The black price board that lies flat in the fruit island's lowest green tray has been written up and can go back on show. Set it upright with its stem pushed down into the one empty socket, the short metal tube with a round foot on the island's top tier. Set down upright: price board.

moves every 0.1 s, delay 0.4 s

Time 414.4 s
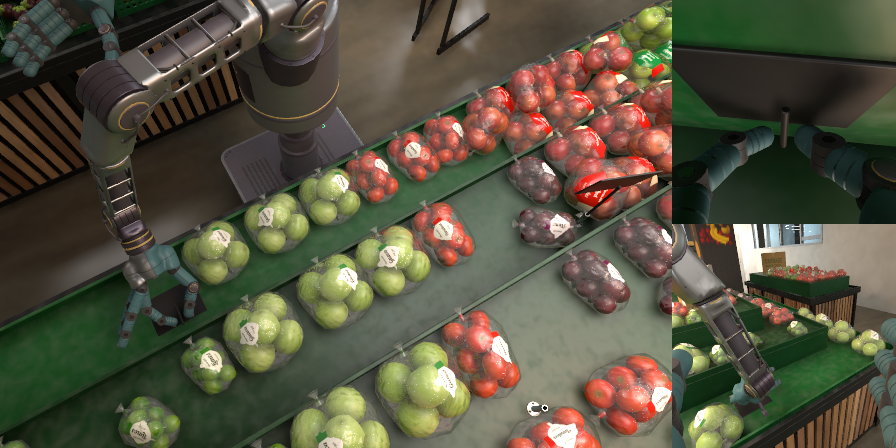C566 R335710454495508400400506506202t500381732i537616735m500616735r463616735e347599582 L381836326531570436585509552020t500526732i537336707m500477735r463336707e395672395

Lt500495500m500505500
Lt500495500m500501500
Lt500497499i500501500m500506498r500501500
Lt500489495i500506505m500518492r500506505
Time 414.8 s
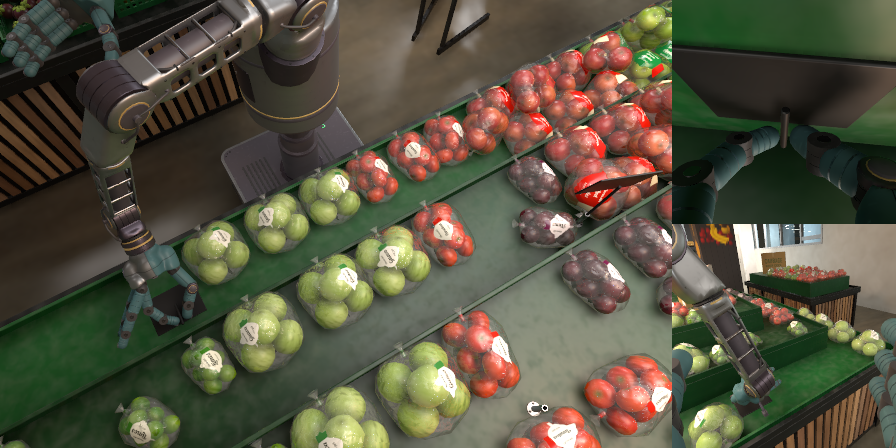C566 R335710454495508400400506506202t500381732i537616735m500616735r463616735e347599582 L381836326532570436585509552009t500521732i537336707m500483735r463336707e395672395

Lt500481491i500510508m500531485r500510508
Lt500479489i500510508m500534482r500510508
Lt500479490i500510508r500510508
Lt500479490i500510507r500510507
Li500511507m500533483r500511507
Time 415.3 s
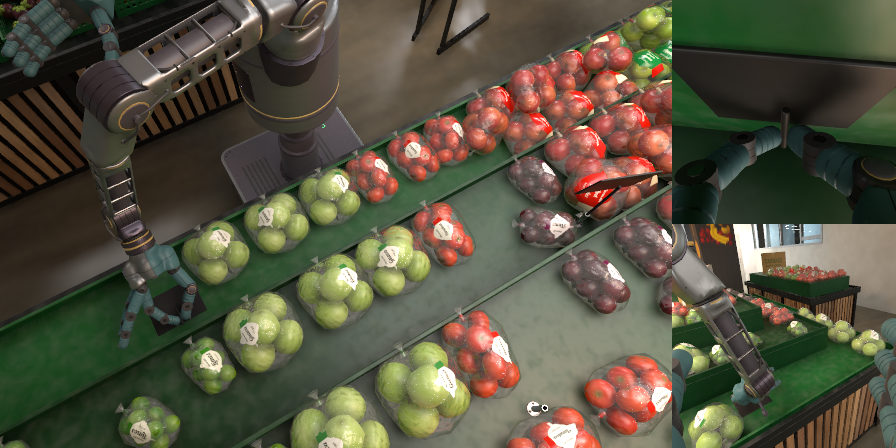C566 R335710454495508400400506506202t500381732i537616735m500616735r463616735e347599582 L381836325531570436585509552002t500517732i537339709m500486734r463339709e395672395

L500499501i500511507r500511507
Li500511507r500511507
R502499499t500505500i500495500m500495500r500495500 L500494501i500511506r500511506
R503501497501498500500t500511500i500489500m500489500r500489500 L499486499i500511506r500511506
